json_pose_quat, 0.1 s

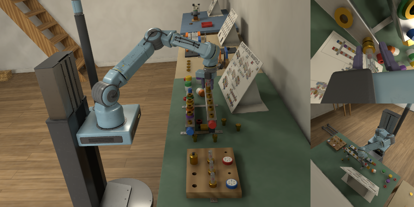R 603 101 955, 0 0 -100, -90 44 0, 36. Base. Camera 538 -1336 1591, -15 89 -44, 99 11 -11
{"arm": {"position": [0.603, 0.101, 0.955], "rotation": [0.001, 0.528, -0.849, -0.001], "gripper": 0.036}, "base": [0.000, 0.000, 0.000]}

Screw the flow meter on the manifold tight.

{"arm": {"position": [0.607, 0.106, 0.956], "rotation": [0.001, 0.658, -0.753, -0.001]}}
